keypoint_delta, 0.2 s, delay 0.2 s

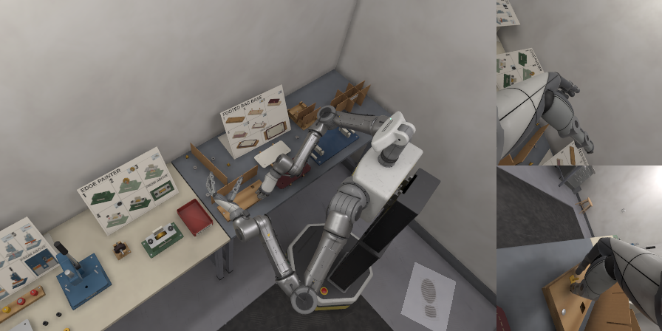R 142 1697 919, -39 92 9, -38 -7 -92, 12, tips 15 29 134, 16 67 137, 7 47 78, -11 44 69. L -36 1248 752, 11 -17 98, 99 -2 -11, 104, tips 9 10 133, 25 -112 135, 7 -113 135, -11 -113 131. Base. Camera 1735, 4 84 54, 100 -4 0

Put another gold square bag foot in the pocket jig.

R501493500497500496501500504t500503500i500501499m500500501r500500501 L500500500500500500500500500
